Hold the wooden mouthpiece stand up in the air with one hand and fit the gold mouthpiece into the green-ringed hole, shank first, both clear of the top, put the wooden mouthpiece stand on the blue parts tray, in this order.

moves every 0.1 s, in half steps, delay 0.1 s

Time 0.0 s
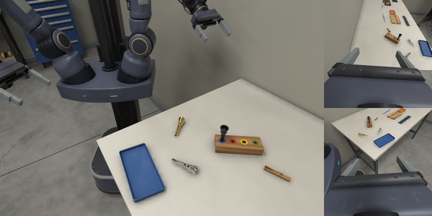C538 R398581379582552478478493403110e343500452 L553571454539550423411498454110e478492469

hold
R513502500 L494508490500504500500
R532504499 L483520473503512499500
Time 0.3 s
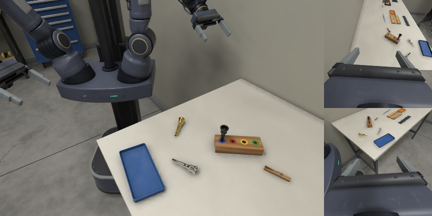C538 R398581379582552478478493403110e343500452 L553571453539550423411498454110e478492469

R559508496 L469536452504522500500
R581512494501498498500 L458550434506530501500
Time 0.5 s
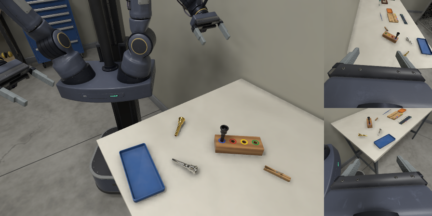C538 R402581378582552478478493403110e343500451 L551574449535551421409499459110e478492470

R595514493 L451558423506534501500
R600514493501498498500 L446562419507536499500
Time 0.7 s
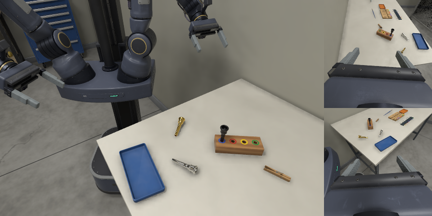C538 R412583378583552479479494402110e344501447 L546580441524553419404500471110e480492470

R600514493501498498500 L444560422507534499500
R600514493 L440558426507534499488
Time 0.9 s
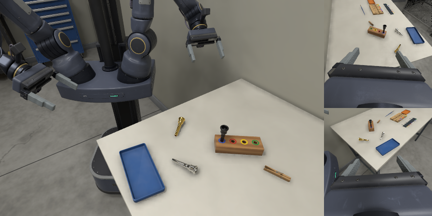C538 R423585377583552480480495402110e347502441 L540587432514555418401501484110e484492471

R602514492501498498500 L435558426504534500500
R600514493 L435556431504532500460
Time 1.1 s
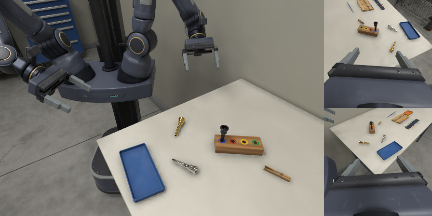C538 R434587376584552481481495402110e350504435 L533593424503557418400501497110e489493471

R602514492501500498500 L433556431507532499460
R600512493499500497500 L436552438507530499460
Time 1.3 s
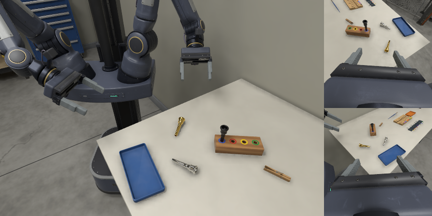C538 R446589375584551482481496402110e355506429 L526600416493559420400501509086e495494469

R600514493499498497500 L446542448504524500473
R600514493501498498500 L461530463502518501500
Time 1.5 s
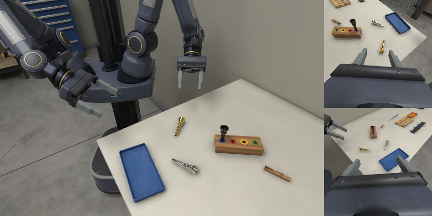C538 R457590374584551483482496402110e360509423 L519606409484561422402501520057e501496467

R600512493501498498500 L478516481502510501500
R600512493499498497500 L491506495501504498500
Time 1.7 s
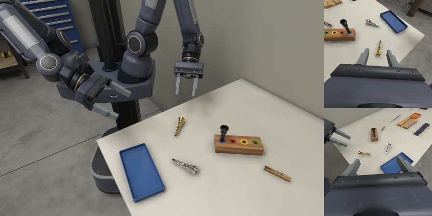C538 R468592373585550484483497402110e366512417 L516609405479562424403500526052e506498464

R601514491 L496500500
R598514492501500498496
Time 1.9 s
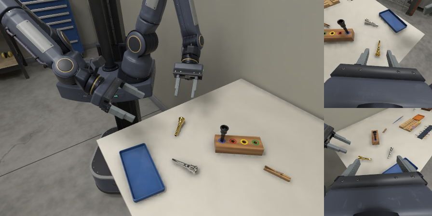C538 R479594372585550485484497401110e374516413 L515609405479562424404501527052e507498463

R602512492502498496500
R598512492500498496489
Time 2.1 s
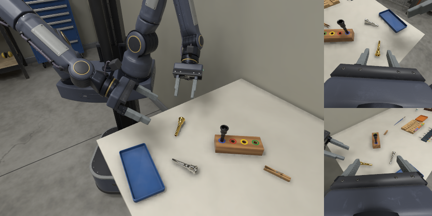C538 R494596370586549486485499401106e387521409 L515609405479562424404501527052e507498463

R598512492
R599514490501500498493
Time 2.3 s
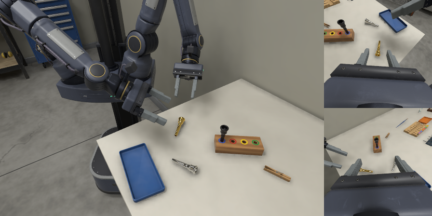C538 R505598369586548487485499401099e397525409 L515609405480562424404501527052e507498463

R600512493
R602512492501498498500
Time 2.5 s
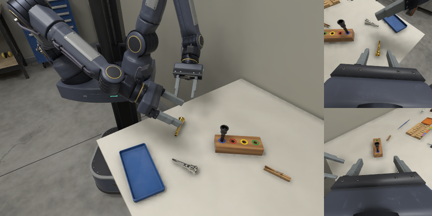C538 R513599368587548487485500401092e402527409 L515609405480562424404501527052e507498463

R589520491
R573536492
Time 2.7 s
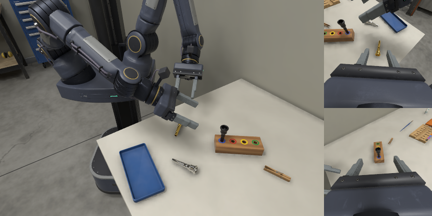C538 R526602367587548488487500401092e418536413 L515609405480562424404501527052e507498463

R551540494
R530534496
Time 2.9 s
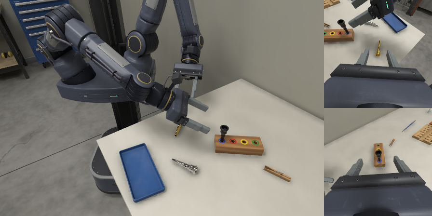C538 R532606367587548489487501401092e422540413 L515609405480562424404501527052e507498463

R513522498
R503510499
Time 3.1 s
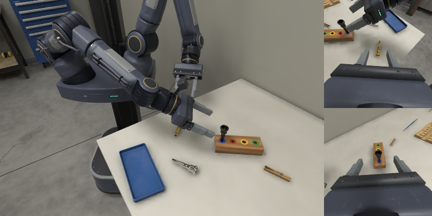C538 R534609366587548488486500401092e425545413 L515609405479562424404501527052e507498463

hold
hold
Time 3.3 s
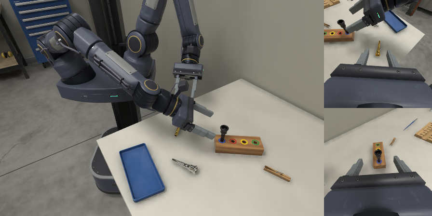C538 R535610366587548488486500401092e426546413 L515609405479562424404501527052e507498463

R499498502
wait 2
L498496504
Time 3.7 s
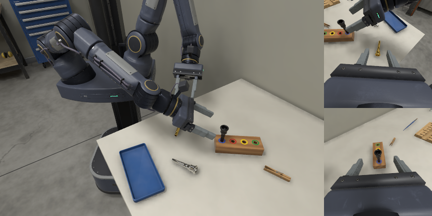C538 R535610366587548488486500401092e426547413 L515609405479562424404501527052e507498463

hold
hold
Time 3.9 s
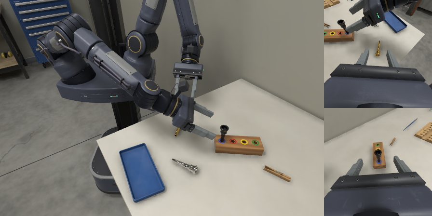C538 R535610366587548488486500401092e426547413 L515609405479562424404501527052e507498463

hold
R504516500498500499494
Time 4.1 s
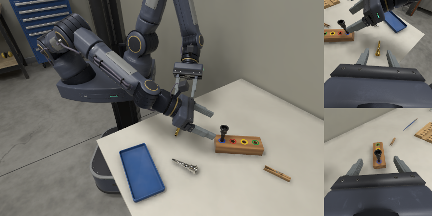C538 R535610366587548488486500401092e426547413 L515609405479562424404501527052e506498464

R513538500498500499486
R522556498
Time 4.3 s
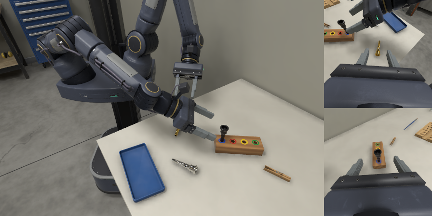C538 R537615366587547488486500401085e428551412 L515609405479562424404501527052e506498464

R527560496
R530556498
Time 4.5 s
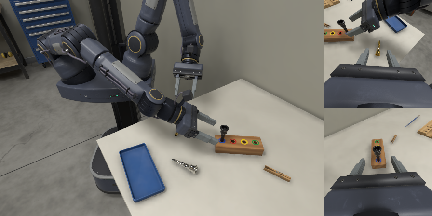C538 R539620365587548488486500401078e429554412 L515609405479562424404501527052e506498464

R531544497
R529534497
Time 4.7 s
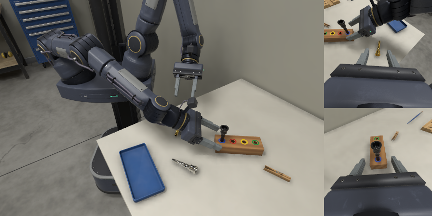C538 R542626365587547488486500401078e433562413 L515609405479562424404501527052e506498464

R523522499501500498467
R512508500
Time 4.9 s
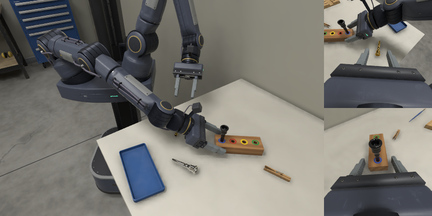C538 R546629365587547488487500401078e436570415 L515609405479562424404501527052e506498464

R504502502 L497498501
hold
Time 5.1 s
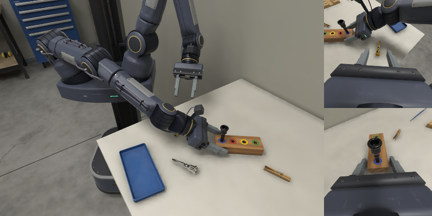C538 R547630364587547488487500401056e437576417 L515609405479562424404501527052e506498464

hold
hold
